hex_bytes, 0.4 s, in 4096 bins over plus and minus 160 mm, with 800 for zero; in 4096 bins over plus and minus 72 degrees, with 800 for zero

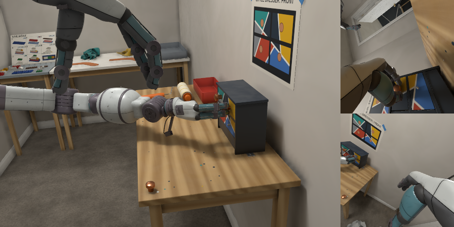R -110 122 458, 0 100 0, 99 0 10, 119, tips 21 -14 152, 30 130 154, 6 130 155. L 151 385 952, 99 0 11, -11 33 94, 18, tips 22 -38 153, 34 -74 154, 9 -78 154. Base. Camera 536, -3 38 93, 100 7 0

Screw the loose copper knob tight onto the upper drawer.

8008008008008008000008008008008008008008008008008017F780A801800AC8FF78167627B67F88497DD7FA8587DA800802801
